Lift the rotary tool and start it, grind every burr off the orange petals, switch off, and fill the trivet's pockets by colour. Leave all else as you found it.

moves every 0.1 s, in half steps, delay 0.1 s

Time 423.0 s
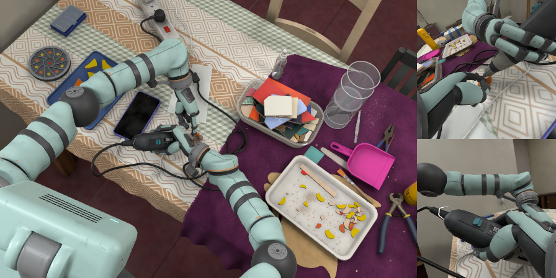C564 R488771375409542501487470595023t511517604i517556606m502549604e554734290 L505786397471593475419491558000t528434579i524408602m505467554e448730375

R500496503
R500496503500502500500
hold
Li493511503
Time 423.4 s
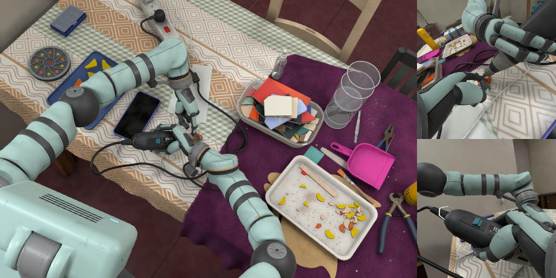C564 R488771375409542502488470595023t511517604i517556606m502549604e553734290 L505786397471593475419491558000t528434579i524408602m505467554e448730375

hold
R498498501500502500500
R500496503
hold
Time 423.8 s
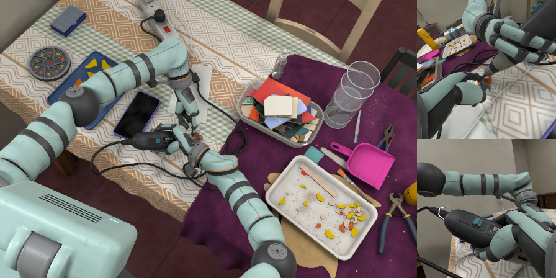C564 R488771376409542503489470595023t511517604i517556606m502549604e553734290 L505786397471593475419491558000t528434579i524408602m505467554e448730375

R500496500
R500498500502502499500
hold
R501496502
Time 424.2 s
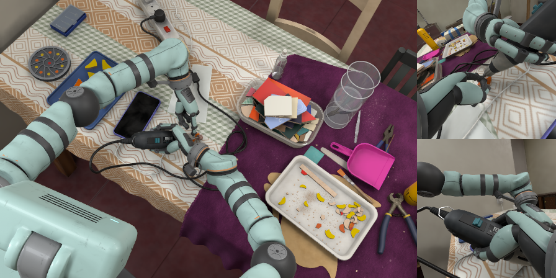C564 R488771376409542504490470595023t511517604i517556606m502549604e553734290 L505786397471593475419491558000t528434579i524408602m505467554e448730375

R500496503
R498496501500502500500
hold
R501496502
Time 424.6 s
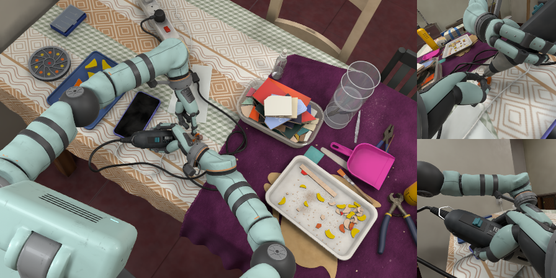C564 R488771376410542505491470595023t511517604i517556606m502549604e553735289 L505786397471593475419491558000t528434579i524408602m505467554e448730375

hold
hold
R500496500499500498500
hold
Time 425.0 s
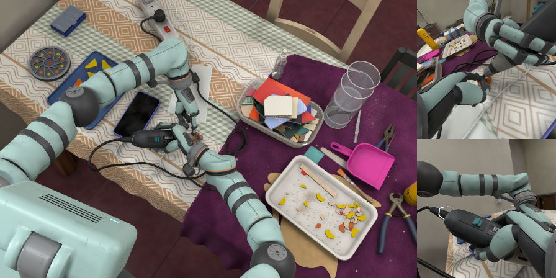C564 R488771377410542505491470595023t511517604i517556606m502549604e553735290 L505786397471593475419491558000t528434579i524408602m505467554e448730375

R500498500500500500500
hold
R501496502 Li494510503
hold
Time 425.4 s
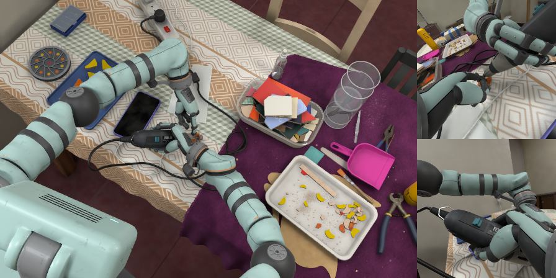C564 R488771377410542505492470595023t511517604i517556606m502549604e553735290 L505786397471593475419491558000t528434579i524408602m505467554e448730375

R500496500500502500500
hold
hold
hold
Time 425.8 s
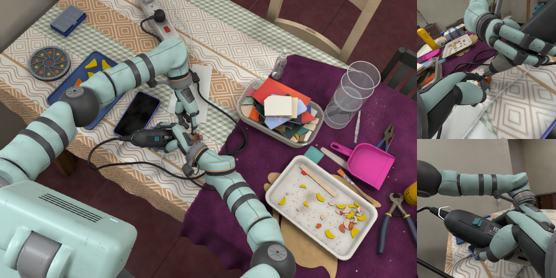C564 R488771377410542506493470595023t511517604i517556606m502549604e553735289 L505786397471593475419491558000t528434579i524407602m505467554e448730375

hold
Li493511503
hold
hold
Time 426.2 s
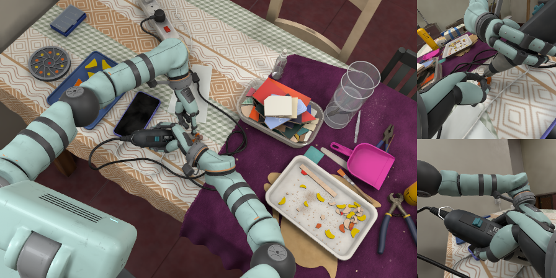C564 R488771377410542506493470595023t511517604i517556606m502549604e553735289 L505786397471593475419491558000t528434579i524408602m505467554e448730375

hold
R501496502
hold
hold
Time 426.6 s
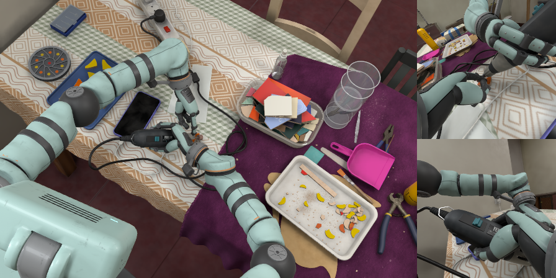C564 R488771377410542506493470595023t511517604i517556606m502549604e553735290 L505786397471593475419491558000t528434579i524408602m505467554e448730375

hold
hold
hold
R503498500500498500500
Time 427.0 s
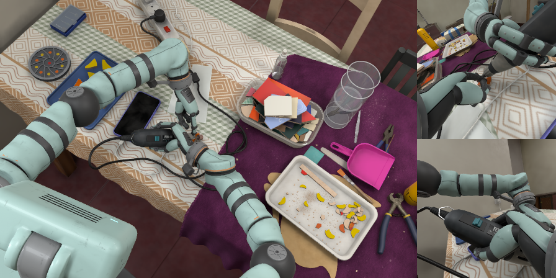C564 R488771377410542506493470595023t511517604i517556606m502549604e553735290 L505786397471593475419491558000t528434579i524408602m505467554e448730375

hold
R500496500
hold
hold
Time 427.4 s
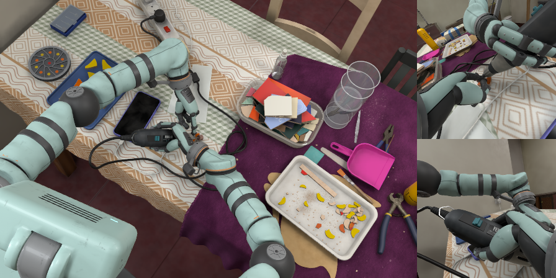C564 R488771377409542506492470595023t512517604i517556606m502549604e553735290 L505786397471593475419491558000t528434579i524408602m505467554e448730375

hold
hold
Li494512504
hold
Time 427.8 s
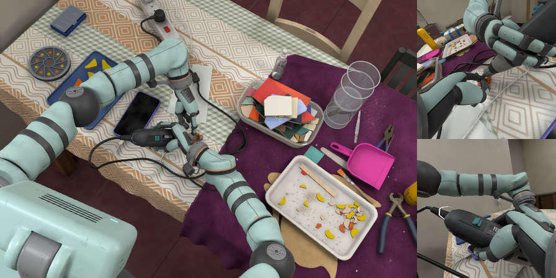C564 R488771377409542506492470595023t512517604i517556606m502549604e553735290 L505786397471592475419491558000t528434579i524408602m505467554e448730375

hold
Li494511503
R500496497 Li493512503
R502496496500498500500
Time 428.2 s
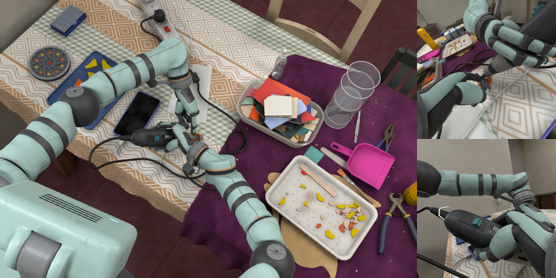C564 R488771377409542506492470595023t511517604i517556606m502549604e553735290 L505786397471593475419491558000t528434579i524408602m505467554e448730375

R503496497500496500500 Li494511503
R503496497502494499500 Li494510503
R503496495502494499500
R505496493499492498500 Li494510502
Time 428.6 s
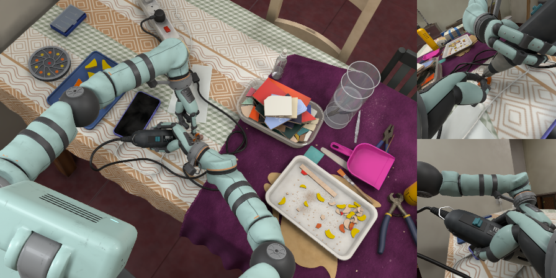C564 R488771377409542504490470595023t511517604i517556606m502549604e553734290 L505786397471593475419491558000t528434579i524408602m505467554e448730375

R508496491499488498500
R509496489500486500500
R509496489500486500500
R508496488500488500500
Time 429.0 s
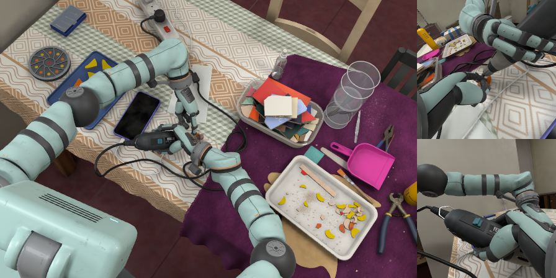C564 R490771374410542496482470594023t512517604i517556606m502549604e552732291 L505786397471592475419491558000t528434579i524407601m505467554e448730375

R509494489500488500500 Li493511503
R509496489500486500500 Li493512503
R508496488500484500500
R508496488500486500500 Li494512504
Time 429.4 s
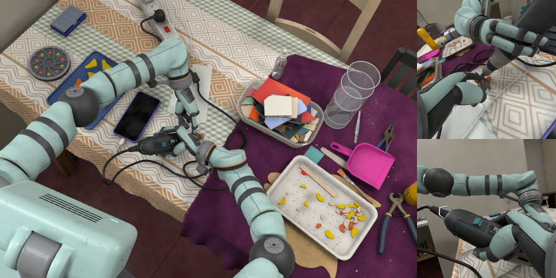C564 R491771372410542487473470592023t511517604i517556606m502549604e551731293 L505786397471593475419491558000t528434579i524407601m505467554e448730375

R508496491500488500500 Li493513504
R509496489502486499500
R511496488502484499500 Li493512504
R511496488499484498500
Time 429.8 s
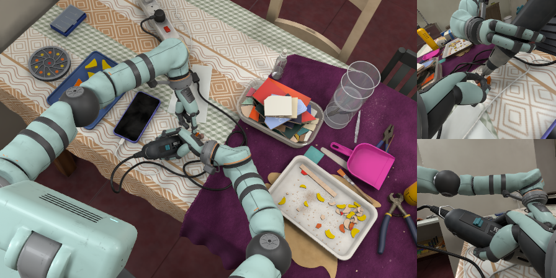C564 R493771369412542479465470589023t511517604i517556606m502549604e550730294 L505786397471593475419491558000t528434579i524408602m505467554e448730375

R509496489499486498500
R509498489500486500500
R509498489500484500500 Li494512503
R509496489500486500500
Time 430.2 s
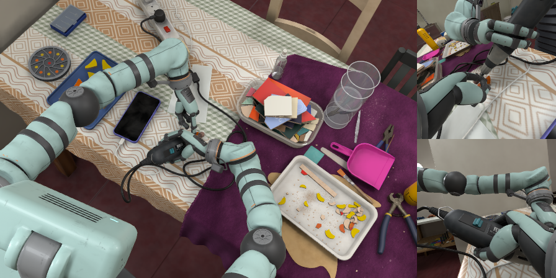C564 R495771367415542470455470584023t511517604i517556606m502549604e547730296 L505786397471593475419491558000t528434579i524407602m505467554e448730375

R508496491500488500500
R506496492500488500500
R508496494500490500500
hold
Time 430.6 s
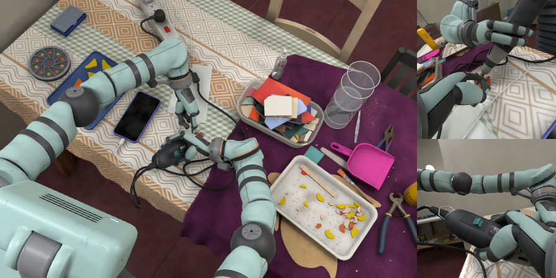C564 R498771365418542461447470579023t511517604i517556606m502549604e541731299 L505786397471593475419491558000t528434579i524407602m505467554e448730375

hold
R500496497502498499500 Li493513503
hold
hold
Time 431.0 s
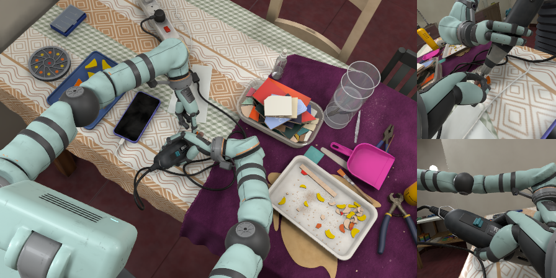C564 R498771365419542459445470578023t511517604i517556606m502549604e540732300 L505786397471593475419491558000t528434579i524407602m505467554e448730375

hold
hold
hold
R499496496
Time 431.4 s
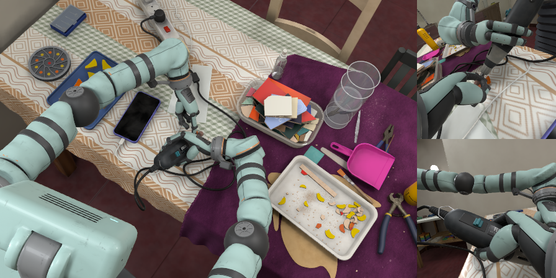C564 R498771365419542459445470578023t511517604i517556606m502549604e540732300 L505786397471593475419491558000t528434579i524408602m505467554e448730375

hold
hold
hold
R502492496
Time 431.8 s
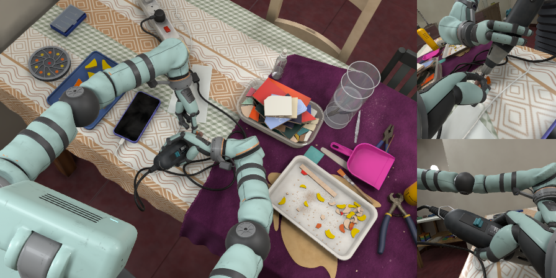C564 R498771364419542459445470578023t511517604i517556606m502549604e540731300 L505786397471593475419491558000t528434579i524408602m505467554e448730375

R504490492
R508484485499502498500
R517478477499504498500
R531468466497506497500
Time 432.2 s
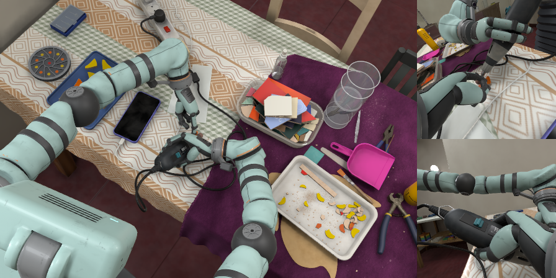C564 R499770363419543460446471579022t511517604i517556606m502549604e545729298 L505786397471593475419491558000t528434579i524408602m505467554e448730375

R541462455496508495500 L495514497
R548456446496512495500 L495504497
R555454441495514494500 L493494498
R557450441495514494500 L496482498506492508500
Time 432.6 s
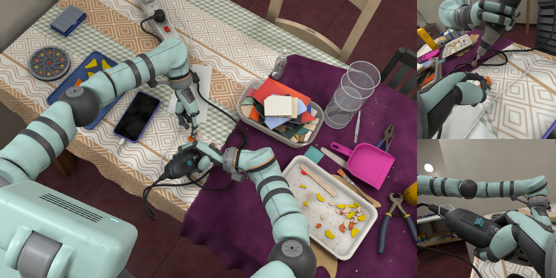C564 R508762352417544466452475584022t511517604i517556606m502549604e567717282 L505786396470592475419490558000t528434579i522410602m505467554e447730376

R555450441495512494500 L499474496508484506500i496508502
R550454442495512494500 L503476495511468504500i501499500
R546458446495512494500 L506484492513454502500i505492498
R535468457496508495500 L509492492513448500500i506491498
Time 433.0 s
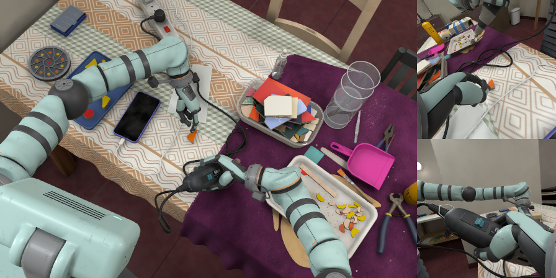C564 R520753340416547473460480589022t511517604i517556606m502549604e577706265 L506782396471593476411483542000t528434579i519418605m505467554e435729381

R522478473497504497500 L510494494513446500500i505492498
R511488488 L512496495513446500500e461486512
L512496495513446500500
L510494494513446500500
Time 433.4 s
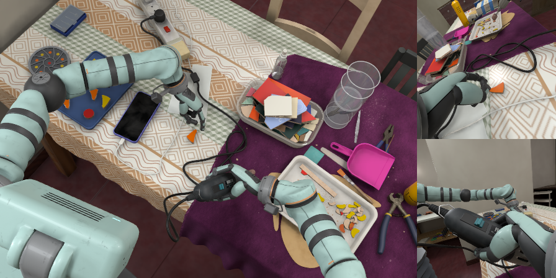C564 R524749336416547475463482591022t511517604i517556606m502549604e579703261 L509781395481595476402481501000t528434579i524408602m505467554e425726383

L512492492513446500500
L512494492513446500500
L512494492511444501500
L515494493511444501500
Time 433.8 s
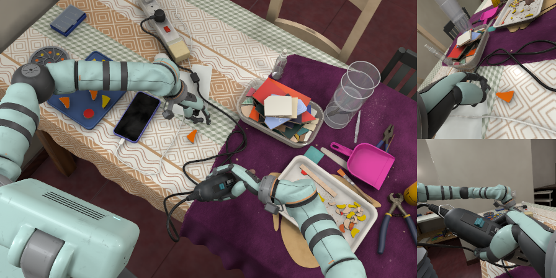C564 R524749336416547474462482591022t511517604i517556606m502549604e579703261 L512781394490597479410482460000t528434579i524408602m505467554e423721385

L513496494514446501500
L512494492514446501500
L513494491513446500500
L513494491514446501500
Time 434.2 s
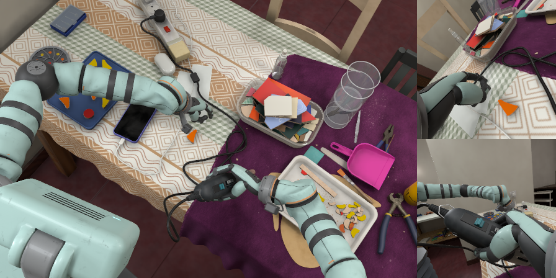C564 R524749336416547474462482591022t511517604i517556606m502549604e579703261 L515780394496599485430486430000t528434579i524408602m505467554e427719385

L513494491514444501500
L513494494513444500500
L513494494511448501500
L511496491511458501500
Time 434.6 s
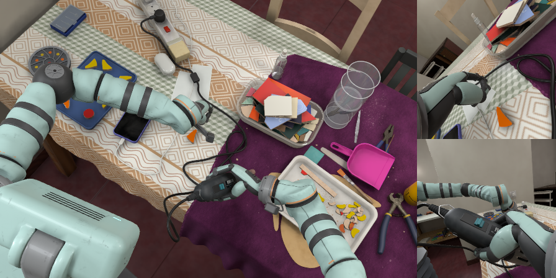C564 R524749336416547474462482591022t511517604i517556606m502549604e579703261 L519779393500600494465495406000t528434579i524408602m505467554e437719382

L508496494508468501500
L502496496504482499500
hold
L496496498500500500500
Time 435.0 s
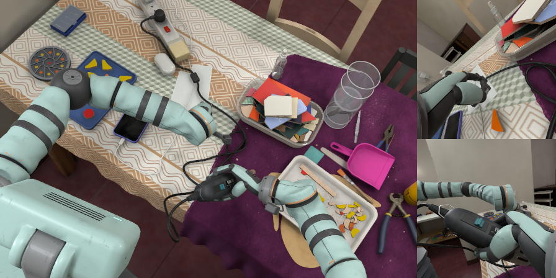C564 R524749336416547474462482591022t511517604i517556606m502549604e579703261 L521779392500600500489500401000t528434579i524408602m505467554e445719380

L497498500
hold
hold
L504496507
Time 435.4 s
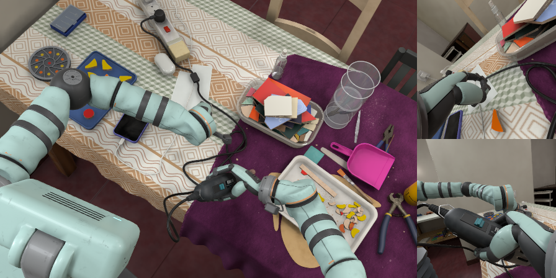C564 R524749336416547474462482591022t511517604i517556606m502549604e579703261 L521779392500600500489500401000t528434579i524408602m505467554e445719380

L508496519
L509496523
L508498522
L503498513
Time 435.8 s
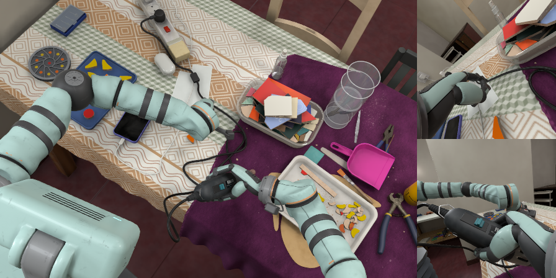C564 R524749336416547474462482591022t511517604i517556606m502549604e579703261 L522779396500600500489500401000t528434579i524408602m505467554e446719379

L500496503
hold
hold
hold
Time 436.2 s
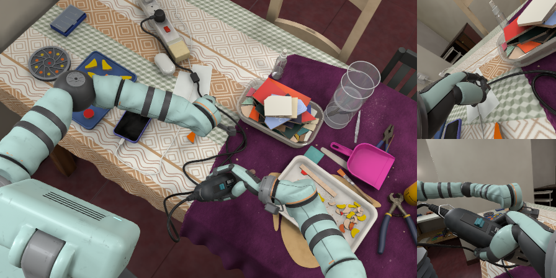C564 R524749336416547474462482591022t511517604i517556606m502549604e579703261 L523779398500600500489500401000t528434579i524408602m505467554e446719379

hold
hold
hold
hold
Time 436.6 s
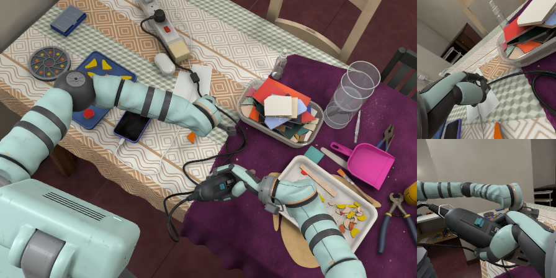C564 R524749336416547474462482591022t511517604i517556606m502549604e579704261 L523779398500600500489500401000t528434579i524408602m505467554e446719379

hold
hold
hold
hold
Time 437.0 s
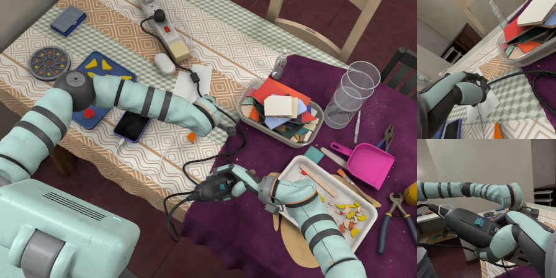C564 R524749336416547474462482591022t511517604i517556606m502549604e579704261 L523779398500600500489500401000t528434579i524408602m505467554e446719379

hold
hold
hold
hold
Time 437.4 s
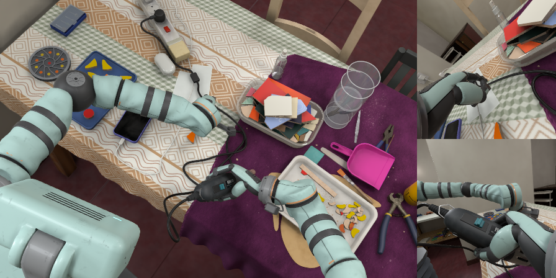C564 R524749336416547474462482591022t511517604i517556606m502549604e579704261 L523779398500600500489500401000t528434579i524408602m505467554e446719379

hold
hold
hold
hold
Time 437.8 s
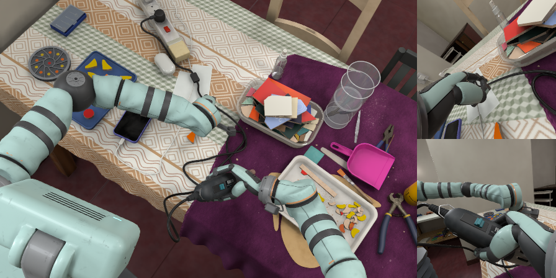C564 R524749336416547474462482591022t511517604i517556606m502549604e579704261 L523779398500600500489500401000t528434579i524408602m505467554e446719379

hold
hold
hold
hold
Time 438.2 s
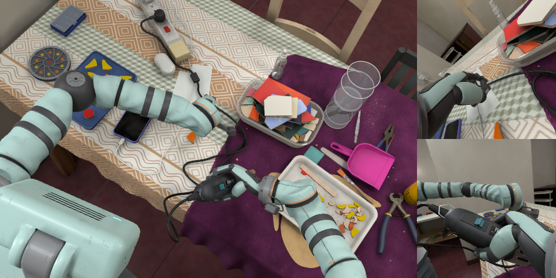C564 R524749336416547474462482591022t511517604i517556606m502549604e579704261 L523779398500600500489500401000t528434579i524408602m505467554e446719379

hold
hold
hold
Lt500501501i499500500
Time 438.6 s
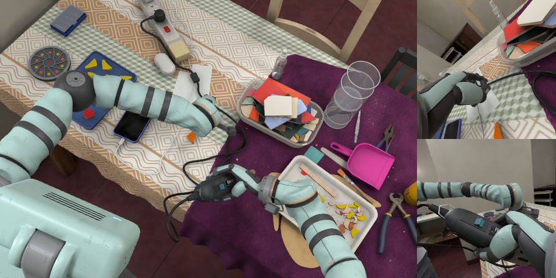C564 R524749336416547474462482591022t511517604i517556606m502549604e579704261 L523779398500600500489500401000t528434579i524408602m505467554e446719379

Lt499510510i497500500m500499501
Lt495534524i493501501m500499504
Lt491557525i492502502m501498506
Lt489559515i493503502m501499505
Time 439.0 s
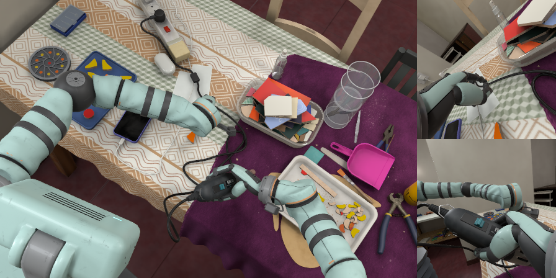C564 R524749336416547474462482591022t511517604i517556606m502549604e579704261 L523779398500600500489500401000t527445590i521408603m505466555e446719379

Lt489547502i495503501m500499504
Lt493527496m500498503
hold
hold
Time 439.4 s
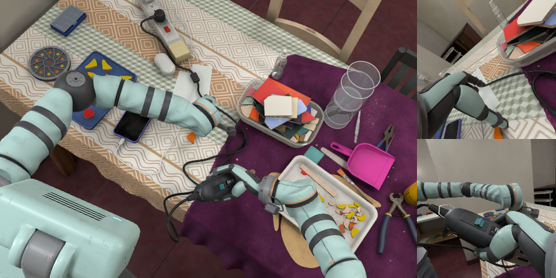C564 R524749336416547474462482591022t511517604i517556606m502549604e579704261 L523779398500600500489500401055t514505605i514411604m505464561e446719379

L496496495500508500500t499493500i499504501m500500501
L492498494500520500500t499486501i499509501
L488498489500534500500t500485501i500511501
L486498486500546500500t500487500i500513500
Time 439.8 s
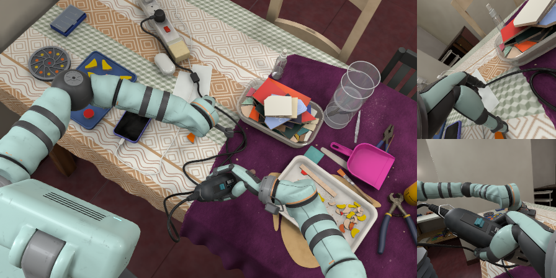C564 R524749336416547474462482591022t511517604i517556606m502549604e579704261 L523780397500600500478500402047t513500604i512418605m505463563e442720381

L484500485500554500500t500489500i500512500
L484500485500558500500t500490500i500512500
L483500486500558500500t500490500i500512500e454494510
L483498486499556498500t500498500i500504500
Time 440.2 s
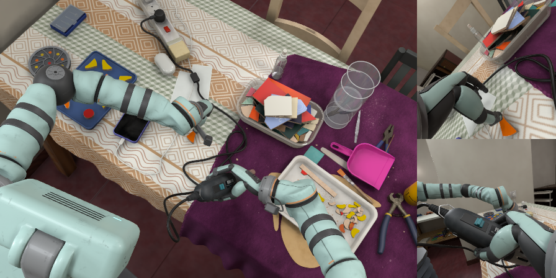C564 R524749336416547474462482591022t511517604i517556606m502549604e579703261 L520780394500600501441500419026t513487605i513433605m505463563e431719384

L484498485497556500500t501486497i502515497m500500498
L484500485498558501500t500499500i500503500m500500499
L483500486500558500500t500497500i500504500
L484500485499558498500t501486496i501514496m500500499
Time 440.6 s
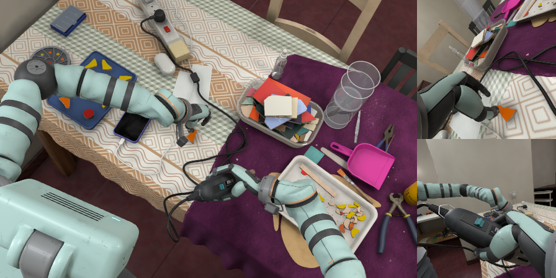C564 R524749336416547474462482591022t511517604i517556606m502549604e578703261 L516781391500600500412500452013t513479604i513443605m505463561e423718385

L484500485500556500500t500501500i500498500m500500501
L484498487500552500500i499494501
L488498489500538500500
L494498492500524500500
